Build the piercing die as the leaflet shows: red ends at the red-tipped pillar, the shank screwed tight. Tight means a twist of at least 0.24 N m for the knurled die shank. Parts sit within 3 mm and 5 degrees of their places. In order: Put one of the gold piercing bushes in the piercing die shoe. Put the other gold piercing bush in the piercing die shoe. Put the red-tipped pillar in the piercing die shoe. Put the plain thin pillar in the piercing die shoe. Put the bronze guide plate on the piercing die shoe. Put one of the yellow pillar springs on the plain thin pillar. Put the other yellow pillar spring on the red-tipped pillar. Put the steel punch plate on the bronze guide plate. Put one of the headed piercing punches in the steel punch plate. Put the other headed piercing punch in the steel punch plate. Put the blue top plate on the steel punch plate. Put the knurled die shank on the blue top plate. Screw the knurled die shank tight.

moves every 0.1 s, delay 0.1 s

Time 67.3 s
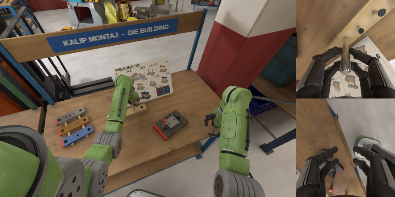C549 R584657330500600500502500400037t518474646i518527646m482527647r482473647e561610257 L477675391513596527410500543013t519514646i518485646m482495646r482505646e461631298

L507470497
L518472495
L532479493
L545488490
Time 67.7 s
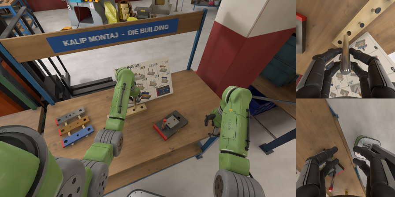C549 R584657330500600500502500400037t518474646i518527646m482527647r482473647e561610258 L482664390512595527410500543013t519514646i518485646m482495646r482505646e463628300

L553494488
L556496488
L556496488500500499500
L555496488
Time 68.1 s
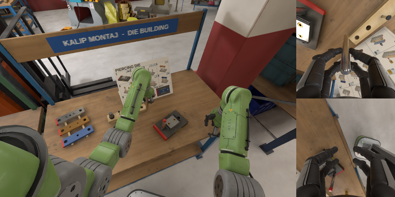C549 R584657330500600500502500400037t518474646i518527647m482527647r482473647e561610258 L504662386512596527410499543013t519514646i518485646m482495646r482505646e471626299

L554496488
L554496488
L554496487
L554496487
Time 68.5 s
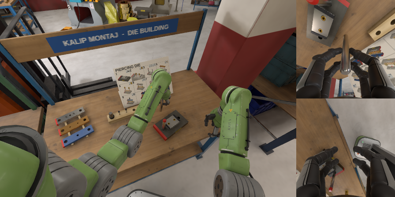C549 R584657330500600500502500400037t518474646i518527647m482527647r482473647e561610258 L527662381513596527410500543013t519514646i518485646m482495646r482505646e481623299

L554496488
L553496488
L545500489
L532509492
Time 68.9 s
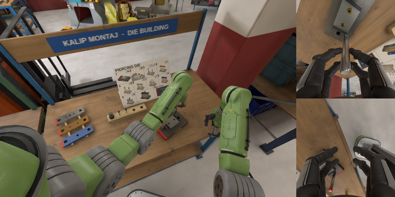C549 R584657330500600500502500400037t518474646i518527646m482527647r482473647e560610258 L549661377512596527410500543013t519514646i518485646m482495646r482505646e492617301

L517515495
L505514497
L498512499
L497511499
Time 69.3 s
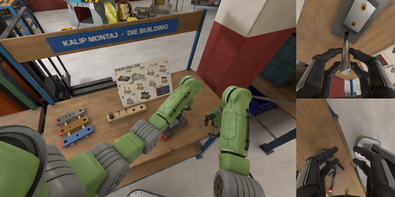C549 R583657330500600500502500400037t518474646i518527647m482527647r482473647e560610258 L556667375513596527410500543013t519514646i518485646m482495646r482505646e497616301

L498508499
hold
L499499499
hold
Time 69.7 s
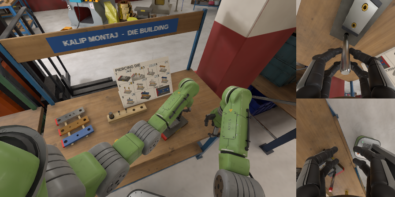C549 R584657330500600500502500400037t518474646i518527646m482527647r482473647e560610258 L556670375513596527410500543013t519514646i518485646m482495646r482505646e497617300

hold
hold
L498498499
L497498499
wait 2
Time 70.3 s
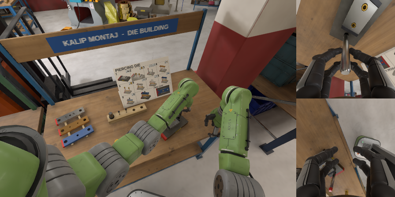C549 R584657330500600500502500400037t518474646i518527647m482527647r482473647e560610258 L556670375513596527410500543013t519514646i518485646m482495646r482505646e497617300

L499498499
hold
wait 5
L498503498
L498507498
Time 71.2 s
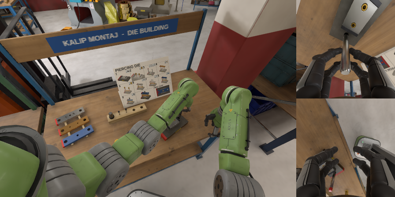C549 R584657330500600500502500400037t518474646i518527646m482527647r482473647e560610258 L556670375513595527410500543013t519514646i518485646m482495646r482505646e497617300

L498507498
L499504499
L499503499
L499503499
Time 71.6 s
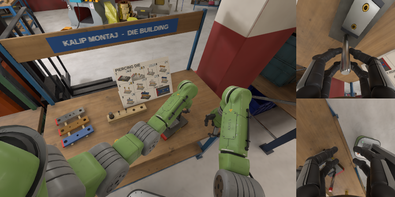C549 R584657330500600500502500400037t518474646i518527647m482527647r482473647e560610258 L556674375513596527410500543013t519514646i518485646m482495646r482505646e496618300

L498501499
hold
hold
hold
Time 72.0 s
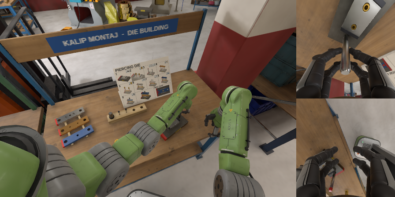C549 R584657330500600500502500400037t518474646i518527647m482527647r482473647e560610258 L556675375513596527410500543013t519514646i518485646m482495646r482505646e496618300

L499503499
L499509499t500487494i500520491m500520489r500480489
L499511499t500495498i500507498m500507497r500493497
L499508499t500501500i500499500m500499500r500501500
Lt500501500i500499500m500499500r500501500
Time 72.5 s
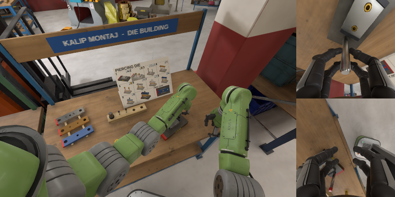C549 R584657330500600500502500400037t518474646i518527646m482527647r482473647e560610258 L556678375513596526410500543013t519515646i518485646m482495647r482506646e496618300

L498500498t500502500i500498500m500498500r500501500
Lt500502500m500498500r500502500
Lt500506500i500495500m500494500r500507500
Lt500510500i500491500m500484500r500516500
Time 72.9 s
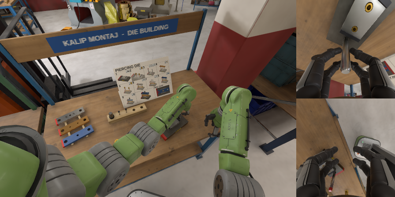C549 R584657330500600500502500400037t518474646i518527646m482527647r482473647e560610258 L556679375513596527410500543018t519517647i518483647m482492647r482508647e496619300

Lt500507500i500493500
Lt500502500i500497500
hold
L499499499
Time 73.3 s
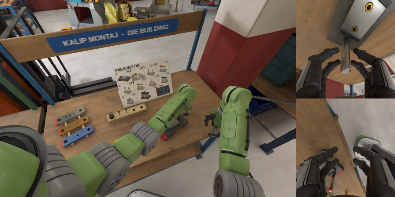C549 R584657330500600500502500400037t518474646i518527646m482527647r482473647e560610258 L556679375513596527410500543034t519525647i518475647m482478647r482522647e496619300

hold
hold
L499491499
L499481499
L499474499
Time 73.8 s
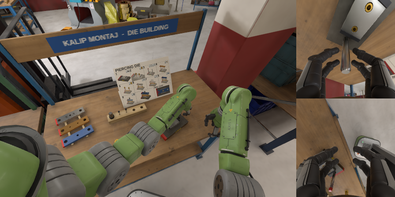C549 R584657330500600500502500400037t518474646i518527647m482527647r482473647e560610258 L556678375513596527410500543032t519524647i518476647m482476647r482524647e496618300

L499472499
L498472499
L497470499
L489467499499502501500
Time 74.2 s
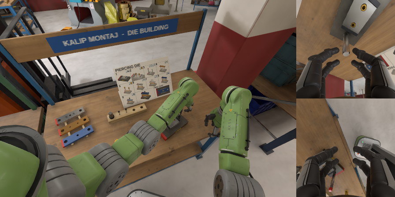C549 R584657330500600500502500400037t518474646i518527647m482527647r482473647e560610258 L556667375513595527410500543032t519524647i518476647m482476647r482524647e497616300

L479466498498504501500t500502500i500498500m500497500r500503500
L464478496497505501500t500508500i500492500m500492500r500508500
L451494495497505502500t500513500i500487500m500486500r500513500
L444505494497505502500t500515500i500484500m500484500r500516500
